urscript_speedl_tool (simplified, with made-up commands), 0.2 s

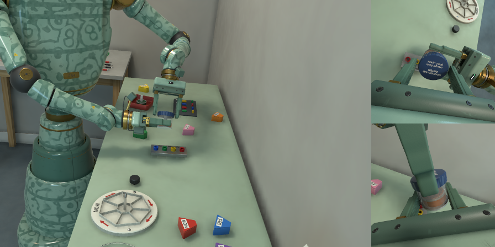R -6 568 1150, 100 2 3, 3 -57 -82, 51. L -13 537 1173, -2 82 -57, -99 -10 -11, 69. Base. Camera 688, 5 44 90, 99 -11 0

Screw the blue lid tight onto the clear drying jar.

right: speedl(in_tool([0.000, 0.000, 0.000, 0.00, 0.00, 0.00]), a=5)
right: rq_move(159)
left: speedl(in_tool([-0.001, -0.002, 0.002, 0.01, -0.02, -1.06]), a=5)
left: rq_move(95)
set_base([0.000, 0.000, 0.00])
